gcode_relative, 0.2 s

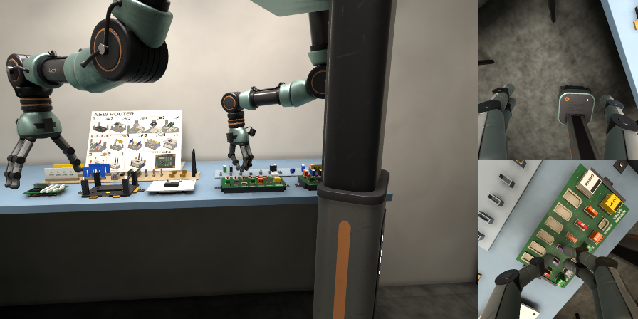R 319 -306 76, -8 -5 -100, -95 31 5, 14, tips 0 -16 144, 12 15 146, -12 15 146. L 544 238 156, 0 0 -100, 0 -100 0, 126, tips 0 75 145, 12 -74 147, -12 -74 147. Base. Camera -186 606 334, 48 -85 -21, -87 -49 -1

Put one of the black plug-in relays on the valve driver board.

T1 G91 G1 X28.9 Y-32.9 Z0.1 A-0.3 B-1.5 C-7.3 S32.3
T1 M100 (thumb) 0.0 -1.5 0.8
